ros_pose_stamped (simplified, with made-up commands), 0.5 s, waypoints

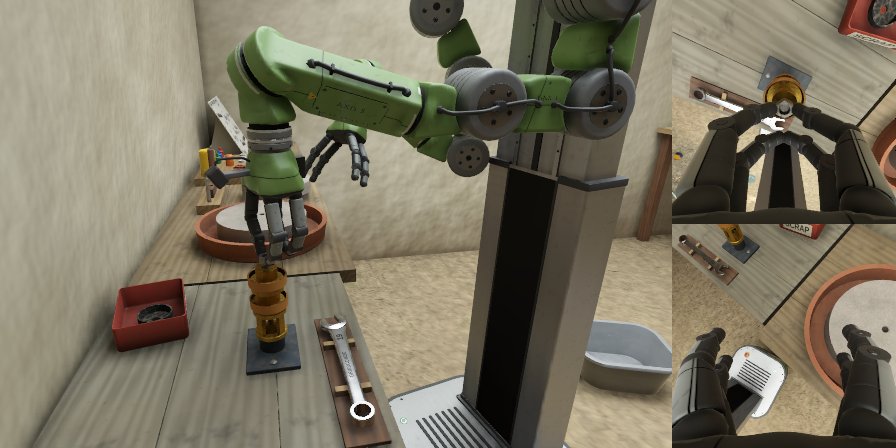R 328 -192 185, 46 35 -82, 50 -86 -9, 126, tips 18 -74 147, 18 74 147, -18 74 147, -18 -74 147. L 541 121 169, 0 0 -100, 19 -98 0, 14, tips 18 15 146, 18 -15 146, -18 -6 143, -18 6 143. Base. Camera 670 680 425, -35 -87 -36, -93 37 -1
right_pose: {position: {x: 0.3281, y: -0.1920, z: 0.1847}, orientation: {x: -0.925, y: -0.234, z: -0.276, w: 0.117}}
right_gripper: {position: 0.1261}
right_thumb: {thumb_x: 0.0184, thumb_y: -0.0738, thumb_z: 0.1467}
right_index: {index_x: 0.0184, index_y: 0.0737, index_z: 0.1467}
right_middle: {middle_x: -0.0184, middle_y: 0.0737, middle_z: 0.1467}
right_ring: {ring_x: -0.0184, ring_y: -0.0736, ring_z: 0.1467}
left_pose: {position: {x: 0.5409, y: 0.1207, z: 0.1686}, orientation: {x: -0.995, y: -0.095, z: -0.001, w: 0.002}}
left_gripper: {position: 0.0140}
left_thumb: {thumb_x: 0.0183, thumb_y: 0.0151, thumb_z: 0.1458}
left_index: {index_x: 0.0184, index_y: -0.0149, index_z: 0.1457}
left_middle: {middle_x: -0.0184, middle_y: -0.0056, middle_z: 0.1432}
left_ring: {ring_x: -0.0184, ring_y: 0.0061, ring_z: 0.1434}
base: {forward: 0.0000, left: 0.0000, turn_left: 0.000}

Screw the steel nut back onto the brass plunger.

right_pose: {position: {x: 0.3284, y: -0.1926, z: 0.1845}, orientation: {x: -0.925, y: -0.234, z: -0.276, w: 0.117}}
left_pose: {position: {x: 0.5411, y: 0.1233, z: 0.1680}, orientation: {x: -1.000, y: -0.012, z: 0.000, w: 0.002}}
left_gripper: {position: 0.0234}
left_thumb: {thumb_x: 0.0183, thumb_y: 0.0211, thumb_z: 0.1459}
left_index: {index_x: 0.0184, index_y: -0.0210, index_z: 0.1461}
left_middle: {middle_x: -0.0184, middle_y: -0.0143, middle_z: 0.1446}
left_ring: {ring_x: -0.0184, ring_y: 0.0137, ring_z: 0.1447}
base: {forward: 0.0001, left: 0.0002, turn_left: 0.000}
